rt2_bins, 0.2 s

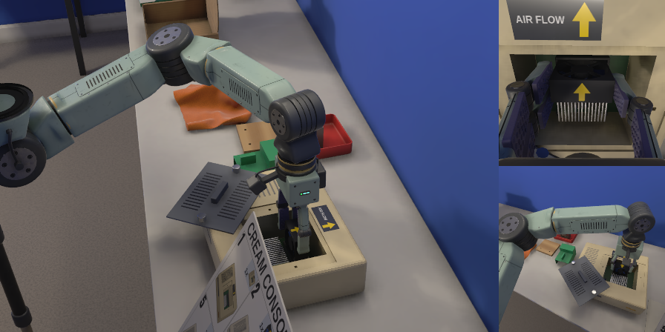R 707 -266 861, 0 0 -100, 3 -100 0, 59. Camera 436 -1158 1706, 17 78 -60, 97 -24 -4

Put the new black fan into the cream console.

0 129 128 121 128 128 128 148
